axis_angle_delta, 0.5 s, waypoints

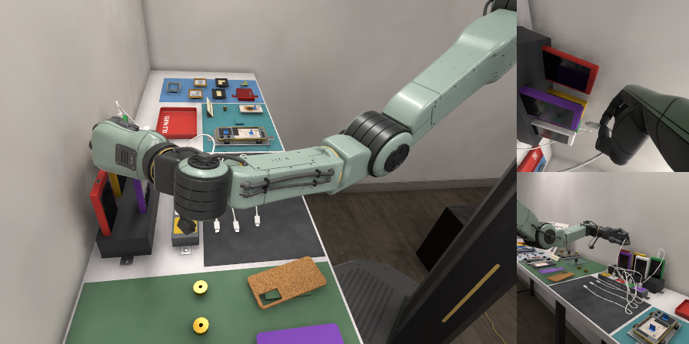R 578 574 209, 72 -64 -26, 69 71 15, 0, tips 20 46 129, 25 62 131, 8 54 76, -14 52 67. Base. Camera 107 832 532, 44 -66 -61, -79 -61 9

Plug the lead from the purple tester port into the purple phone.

position: -0.2 0.0 -0.7; rotation: 0.75 -0.54 0.38 7.7; thumb: 0.3 0.7 -0.4; index: 0.1 -0.7 -0.4; middle: 0.0 0.0 0.1; ring: 0.0 0.0 0.0
base: 0.0 0.0 0.0
